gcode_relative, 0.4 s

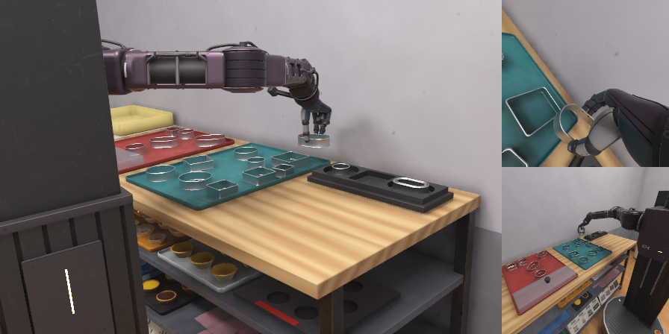R 35 -716 98, 0 0 -100, 37 -93 0, 50, tips 13 8 105, 20 70 105, 5 70 106, -8 36 47, -18 35 43. Base. Camera -1007 161 428, 80 -52 -29, -56 -83 -5

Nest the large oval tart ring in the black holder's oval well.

G91 G1 X-1.9 Y0.4 Z0.5 A0.0 B0.0 C0.0 S35.0
M100 (base) -95.1 -26.4 -10.5
